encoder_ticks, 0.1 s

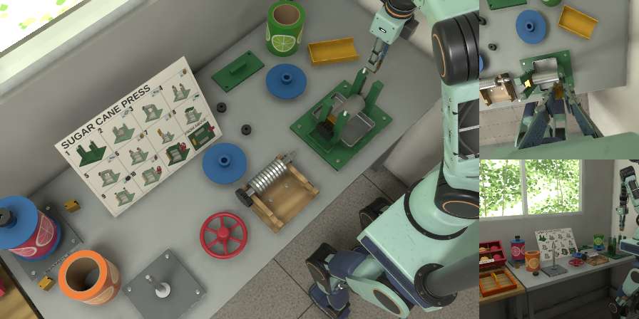R joints -31 22 -66 116 24 58 125, 391 -171 1047, -1 1 -100, 13 -99 -1, 19. Torso joints 386. Base. Camera 73 539 1982, 32 -25 -91, -64 -77 -1
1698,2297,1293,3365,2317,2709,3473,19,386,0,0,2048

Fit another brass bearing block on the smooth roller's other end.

1748,2343,1330,3392,2374,2656,3457,10,386,0,0,2048
